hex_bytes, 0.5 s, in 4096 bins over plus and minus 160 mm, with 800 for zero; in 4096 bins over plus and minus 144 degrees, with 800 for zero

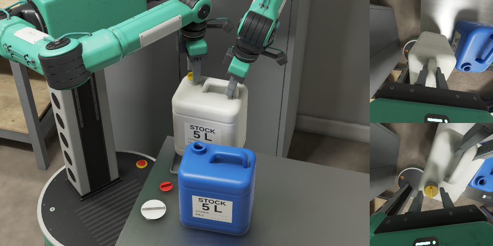R -3 1022 1352, -1 100 1, 23 1 -97, 44. L 95 1031 1285, -26 96 10, -33 1 -95, 22. Camera 1339, -2 67 74, 100 3 0

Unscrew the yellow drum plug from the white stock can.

7FA7FF800803801963999800800800800800800FFF
